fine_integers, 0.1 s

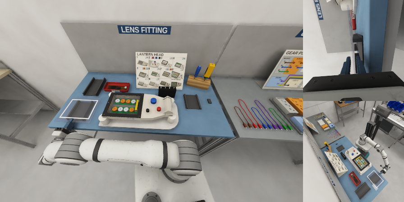R 402 630 17, 98 -20 0, 0 0 -100, 16. Base. Head -8 51. Camera -1 139 641, 62 -9 -78, -14 -99 0
40152,62954,1742,-11048,13569,-13538,1606,0,0,0,-1411,8896

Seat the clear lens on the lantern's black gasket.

40271,62873,1720,-11064,13563,-13528,1606,12,7,-1,-1402,8894
